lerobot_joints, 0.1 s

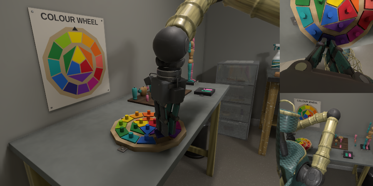R joints 122 -6 75 118 -72 -63 125, 387 269 68, 9 -1 -100, -16 -99 0, 12. Torso joints 511. Base. Camera 62 571 297, 80 -53 -27, -56 -83 -4
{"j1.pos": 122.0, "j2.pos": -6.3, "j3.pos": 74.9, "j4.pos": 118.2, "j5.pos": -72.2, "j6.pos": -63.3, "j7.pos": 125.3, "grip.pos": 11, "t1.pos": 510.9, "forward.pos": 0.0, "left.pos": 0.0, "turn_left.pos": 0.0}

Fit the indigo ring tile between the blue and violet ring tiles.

{"j1.pos": 121.6, "j2.pos": -6.4, "j3.pos": 74.5, "j4.pos": 118.3, "j5.pos": -72.8, "j6.pos": -63.0, "j7.pos": 125.6, "grip.pos": 0, "t1.pos": 511.3, "forward.pos": 0.0, "left.pos": 0.0, "turn_left.pos": 0.0}
